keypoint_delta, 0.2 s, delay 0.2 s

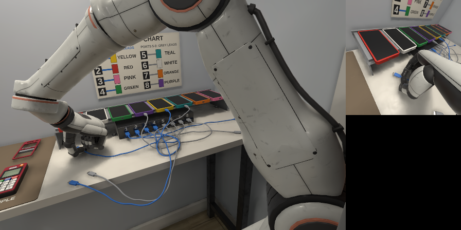R -336 342 587, -29 95 14, 56 5 83, 0, tips 23 57 154, 27 75 157, 9 61 95, -14 57 84, -30 58 76. Base. Camera 343, -2 36 93, 100 7 0

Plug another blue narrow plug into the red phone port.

R501482500499499500499499500t503508496i502491495m500501495r500502495l500501496 B500500500
